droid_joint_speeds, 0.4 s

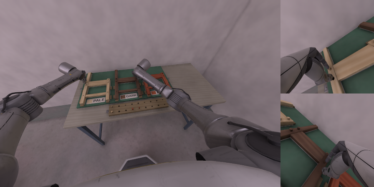R joints 49 16 -35 66 23 -64 31, 811 -107 52, 2 1 -100, 98 17 2, 10, tips 16 32 134, 16 69 135, 7 47 80, -11 44 72. L joints 58 43 -62 58 51 -47 40, 845 371 58, 0 1 -100, -100 -9 0, 10, tips 15 -32 134, 16 -68 135, 7 -47 80, -11 -43 71. Torso joints 756. Base. Camera 128 -12 639, 64 -11 -76, -17 -98 0

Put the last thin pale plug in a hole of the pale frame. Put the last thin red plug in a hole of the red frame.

[-0.14, 0.13, -0.01, 0.64, -0.03, -0.34, -0.04, 0.88, 0.000, 0.000, 0.000, 0.005, -0.033, -0.003, 0.000, 0.000, 0.000, 0.000, 0.000, 0.000, -0.19, 0.34, 0.02, 0.92, -0.27, -0.15, 0.15, 0.90, 0.000, 0.000, 0.000, 0.000, 0.000, 0.000, 0.000, 0.000, 0.000, 0.000, 0.000, 0.000, 0.001, 0.001, 0.000, 0.000]
